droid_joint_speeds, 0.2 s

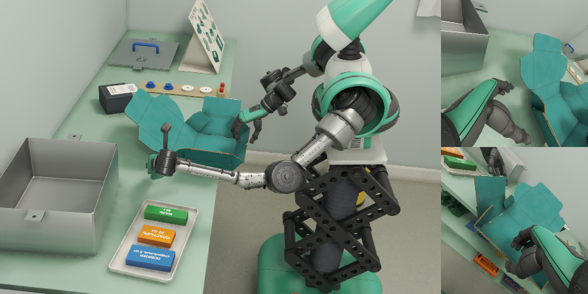R joints 52 25 -73 136 13 -107 74, 348 19 892, 7 1 -100, 99 14 7, 32, tips 15 24 125, 21 70 125, 4 71 125, -12 71 121, -27 73 109. L joints 52 34 -18 60 88 -88 12, 575 231 907, -44 -74 -50, -89 30 34, 96, tips 15 12 123, 21 -106 124, 4 -107 125, -12 -107 121, -28 -104 102. Torso joints 236. Base. Camera 387 1567 1814, 3 -85 -53, -99 -8 7

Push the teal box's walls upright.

[-0.10, 0.15, -0.29, -0.09, -0.45, 0.34, 0.12, 0.67, 0.000, 0.000, 0.000, 0.000, 0.000, 0.000, 0.000, 0.000, 0.000, 0.000, 0.000, 0.000, 0.000, 0.000, 0.000, 0.42, -0.49, -0.24, -0.84, -0.07, -0.01, -0.46, 0.00, 0.000, 0.000, 0.000, 0.000, 0.000, 0.000, 0.000, 0.000, 0.000, 0.000, 0.000, 0.000, 0.000, 0.000, 0.000, -0.003, 0.000, 0.000, 0.00]
